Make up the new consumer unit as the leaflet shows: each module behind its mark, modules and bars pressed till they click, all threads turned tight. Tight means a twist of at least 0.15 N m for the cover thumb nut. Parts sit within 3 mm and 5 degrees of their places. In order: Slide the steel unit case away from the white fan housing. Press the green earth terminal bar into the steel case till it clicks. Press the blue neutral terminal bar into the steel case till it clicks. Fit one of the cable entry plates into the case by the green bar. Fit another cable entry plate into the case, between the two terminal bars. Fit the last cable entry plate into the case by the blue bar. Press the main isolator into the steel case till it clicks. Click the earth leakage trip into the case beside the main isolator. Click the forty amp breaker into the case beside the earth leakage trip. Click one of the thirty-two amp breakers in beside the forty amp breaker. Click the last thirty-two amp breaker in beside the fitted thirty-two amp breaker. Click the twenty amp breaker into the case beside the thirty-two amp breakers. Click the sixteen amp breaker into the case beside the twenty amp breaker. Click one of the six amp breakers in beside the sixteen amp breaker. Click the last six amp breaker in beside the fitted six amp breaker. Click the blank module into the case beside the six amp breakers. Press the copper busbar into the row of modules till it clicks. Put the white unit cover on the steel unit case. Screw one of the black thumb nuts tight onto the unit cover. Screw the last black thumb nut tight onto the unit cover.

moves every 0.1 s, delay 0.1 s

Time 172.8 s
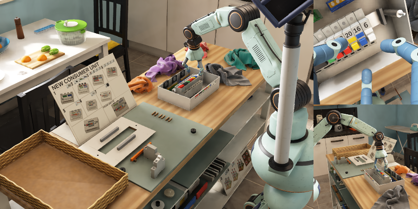C533 R551732694511597521599488500058t500462647i531517646m468520647e589629617

R481500441498484501500m500499500
R481500441498484501500
R481500440498483502500
R482500442498484502500
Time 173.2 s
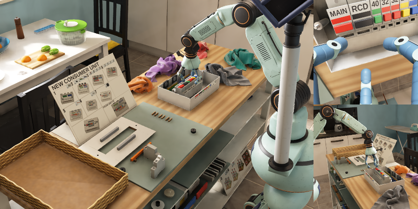C533 R543732671505598522597490522059t500462647i532518647m467519647e590622607

R481500441499484501500
R480500440499483501500
R481501441499483501500
R481501441500484502500
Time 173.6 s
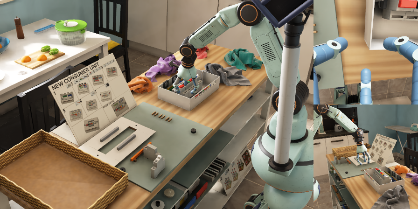C533 R533732641497598521587492548059t500462647i532518647m467519647e591615592

R480500441500484502500
R480500440500484501500
R481500441501484501500
R481500441501483502500
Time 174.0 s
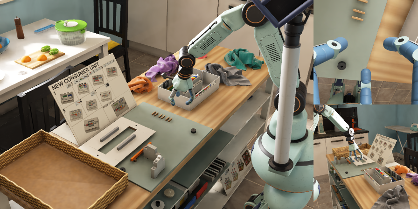C533 R524732615490597522573492568059t500462647i532518647m467519647e591613582

R481500441501483502500
R481501442501484501500
R480501442502484501500
R480500441502484502500
